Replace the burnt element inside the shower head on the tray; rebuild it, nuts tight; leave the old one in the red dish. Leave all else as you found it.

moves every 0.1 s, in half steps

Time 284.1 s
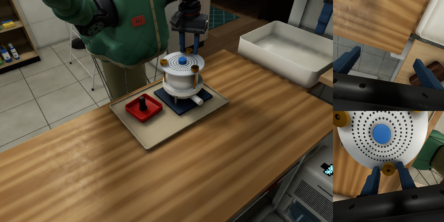C544 R519613445501600501404501526037e408510408 L607575404500600500575500566110e613539529

R499498503500386500500e507568442
R499498503500384500500e508566448
R499498503500386500500e510562454
R499498503500386500500e511560456
R500498504500384500500e513558459
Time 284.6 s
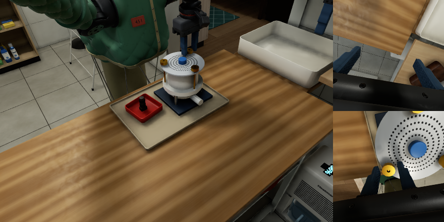C544 R519613444500600501429501429037e407525396 L606575404500600500575500566110e613539529

R500498504500386500500e513556464
R499498503500386500500
R499498503500382500500e511552468
R499496503500384500500e514554468
R499498503500384500500
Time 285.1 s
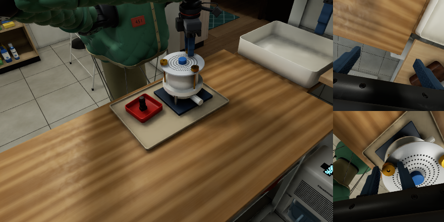C544 R519613444499600500526501403037e409537389 L606575404500600500575500566110e613539529

R499498503500386500500e513548476
R500498504500386500500
R499498503500386500500e513548476
R499496503500384500500e512548477
R499498503500384500500e513548478
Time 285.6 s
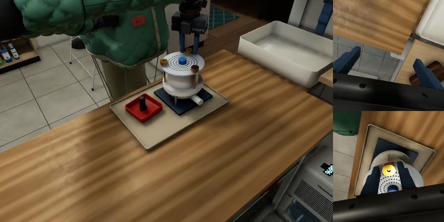C544 R519613444499600499596501474037e410547384 L606575404500600500575500566110e613539529

R501498502500386500500e513544483
R502498503500384500500e513544483
R502498503500384500500e513544483
R500498504500386500500e511542484
R499498503500418500500
